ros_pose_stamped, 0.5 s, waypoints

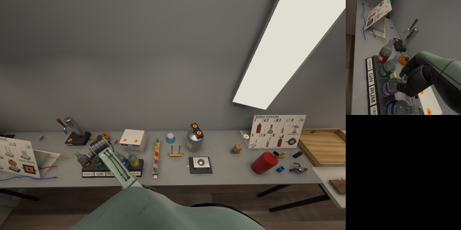R -34 634 222, 0 0 -100, -14 99 0, 19, tips 20 36 148, 27 75 150, 5 73 150, -16 70 145. Base. Head 51 46. Camera 81 63 982, 44 54 -72, 78 -63 0
pose: {position: {x: -0.0337, y: 0.6342, z: 0.2217}, orientation: {x: -0.069, y: 0.998, z: 0.001, w: 0.001}}
gripper: {position: 0.0192}
thumb: {thumb_x: 0.0200, thumb_y: 0.0360, thumb_z: 0.1483}
index: {index_x: 0.0272, index_y: 0.0753, index_z: 0.1499}
middle: {middle_x: 0.0048, middle_y: 0.0733, middle_z: 0.1498}
ring: {ring_x: -0.0159, ring_y: 0.0696, ring_z: 0.1454}
base: {forward: 0.0000, left: 0.0000, turn_left: 0.000}
head: {pan: 0.888, tilt: 0.807}

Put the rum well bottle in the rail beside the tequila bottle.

pose: {position: {x: -0.0288, y: 0.6327, z: 0.2609}, orientation: {x: -0.084, y: 0.997, z: 0.001, w: 0.001}}
gripper: {position: 0.0401}
thumb: {thumb_x: 0.0199, thumb_y: 0.0271, thumb_z: 0.1481}
index: {index_x: 0.0272, index_y: 0.0864, index_z: 0.1495}
middle: {middle_x: 0.0048, middle_y: 0.0864, middle_z: 0.1493}
ring: {ring_x: -0.0159, ring_y: 0.0841, ring_z: 0.1453}
base: {forward: 0.0000, left: 0.0000, turn_left: 0.001}
head: {pan: 0.890, tilt: 0.807}
